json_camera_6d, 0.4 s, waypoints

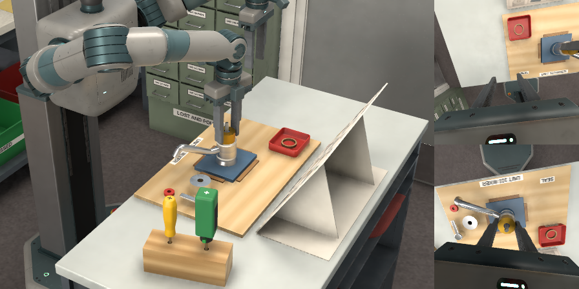R 26 -28 1933, -1 84 55, 74 -36 57, 47. L 107 -245 2082, -1 84 55, -49 47 -73, 58. Camera 1150, 1 -83 -55
{"right": {"position": [0.026, -0.028, 1.933], "rotation": [-0.678, -0.411, 0.610, 0.735, -0.365, 0.571], "gripper": 0.047}, "left": {"position": [0.107, -0.245, 2.082], "rotation": [0.870, 0.281, -0.405, -0.493, 0.472, -0.731], "gripper": 0.058}}

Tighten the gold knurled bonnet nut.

{"right": {"position": [0.024, -0.028, 1.933], "rotation": [-0.137, -0.546, 0.826, 0.990, -0.063, 0.123], "gripper": 0.058}, "left": {"position": [0.107, -0.245, 2.082], "rotation": [0.870, 0.281, -0.405, -0.493, 0.473, -0.730], "gripper": 0.058}}
